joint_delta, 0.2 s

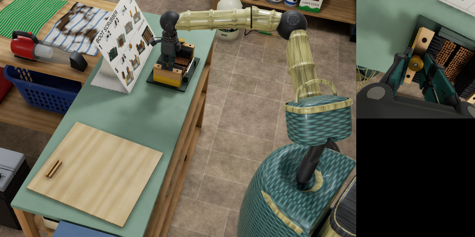R joints 127 38 51 85 120 80 7, 835 -277 123, 0 0 -100, 46 -89 0, 25. Torso joints 491. Camera -99 867 1417, 40 -53 -75, -76 -64 5

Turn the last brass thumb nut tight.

R521486461500526480756475
